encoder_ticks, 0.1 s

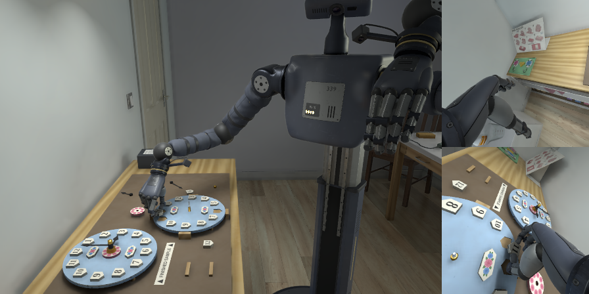R joints -7 44 7 94 63 -59 -32, 459 -426 49, 0 -1 -100, 91 42 0, 13, tips 18 27 106, 18 66 108, 7 45 63, -10 42 56, -22 42 51. L joints 89 64 -55 122 76 -98 52, 475 268 456, 0 0 -100, -100 0 0, 96, tips 15 12 123, 21 -106 124, 4 -106 125, -12 -107 122, -28 -104 102. Torso joints 807. Base. Camera 1042 403 607, -71 -64 -30, -66 75 -2
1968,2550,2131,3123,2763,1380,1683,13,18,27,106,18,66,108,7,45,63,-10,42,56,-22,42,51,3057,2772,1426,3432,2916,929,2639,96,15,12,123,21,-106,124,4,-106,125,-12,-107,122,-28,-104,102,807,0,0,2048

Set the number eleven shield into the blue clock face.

2007,2566,2087,3089,2850,1351,1542,0,18,33,104,19,60,105,7,44,63,-10,42,57,-22,42,51,3058,2772,1426,3433,2917,929,2639,96,15,12,123,21,-106,124,4,-106,125,-12,-107,122,-28,-104,102,807,0,0,2048
